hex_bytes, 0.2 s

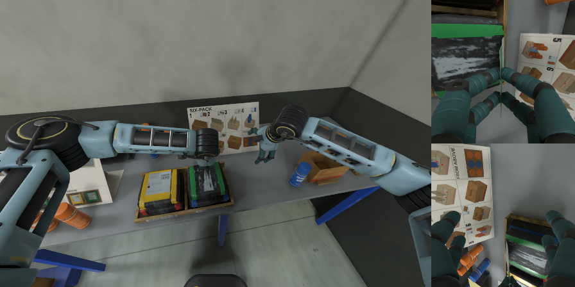R 169 408 405, -10 87 48, 16 49 -86, 105, tips 19 -61 131, 19 61 131, -19 62 131, -19 -61 131. L -44 459 381, -9 87 48, -16 -49 86, 0, tips 19 3 130, 19 -8 131, -19 -8 131, -19 3 130. Base. Head 0 44. Camera 1529, 0 70 72, 100 0 0

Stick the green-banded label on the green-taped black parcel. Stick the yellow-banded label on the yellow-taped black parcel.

8008008008008008000D98008008008008008008008008008008008007FC6B984E8687F77F7FFF800800800800800800800800800800800800800800800800800
